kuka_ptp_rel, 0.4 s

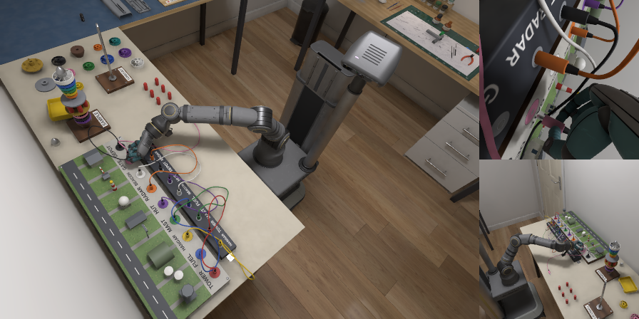R joints -10 30 -54 79 90 48 -147, 639 -211 61, 69 -51 -51, 61 79 4, 0, tips 15 30 91, 15 49 92, 5 38 52. Torso joints 232. Base. Camera 805 411 987, -43 -33 -84, -75 65 13

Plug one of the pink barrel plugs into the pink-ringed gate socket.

PTP_REL {A1 -1.46, A2 -2.78, A3 0.30, A4 5.00, A5 2.45, A6 -2.70, A7 -8.45}
GRIP(0.0)
